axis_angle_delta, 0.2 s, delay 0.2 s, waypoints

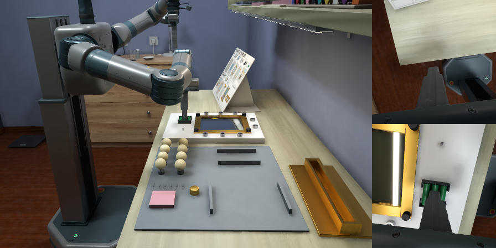R 471 -106 50, 0 0 -100, -100 2 0, 0. L 401 340 301, 0 0 -100, 0 -100 0, 0. Base. Camera 557 -1406 512, -6 93 -36, 100 5 -3

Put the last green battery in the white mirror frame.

right position: 0.0 -2.8 2.0; rotation: -0.94 0.22 0.26 0.2; gripper: 4.0
left position: 0.3 0.0 -0.1; rotation: 0.52 0.86 0.01 0.1; gripper: 0.0
base: 0.0 0.0 0.0
